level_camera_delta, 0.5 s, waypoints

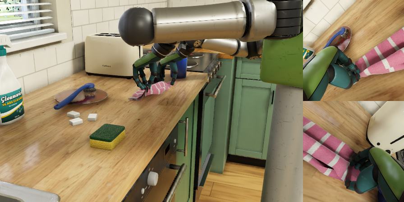R 67 375 1374, -3 100 1, -93 -3 36, 36, tips 15 20 125, 22 72 126, 4 72 125, -12 72 121, -27 75 109. L -22 332 1159, 0 100 -1, 95 0 -32, 0, tips 15 -34 124, 21 -46 124, 4 -46 124, -13 -47 122, -28 -49 109. Camera 391, 0 32 95, 100 -1 0

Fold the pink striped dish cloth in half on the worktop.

R500506500498501499495t501506500i499499500m500498501r500498500l500498500 L500500500t502479492i498511495m500504498r500499500
